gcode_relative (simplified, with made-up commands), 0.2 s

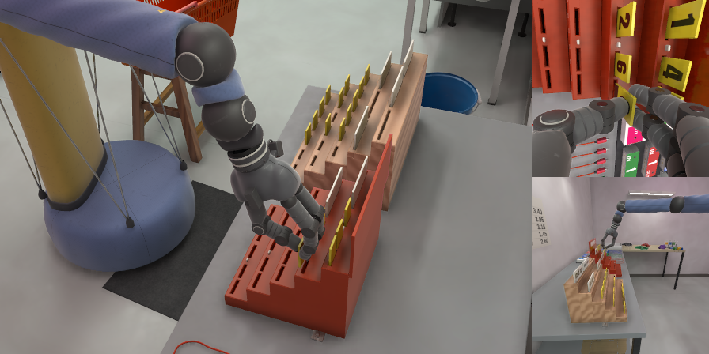R 819 -917 201, 38 -7 -92, 91 -16 38, 0, tips 0 -2 172, 15 18 180, -15 17 180. Base. Camera 938 -1643 1054, -16 71 -69, 98 18 -4

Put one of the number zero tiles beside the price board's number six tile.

G91 G1 X1.3 Y0.0 Z-3.5
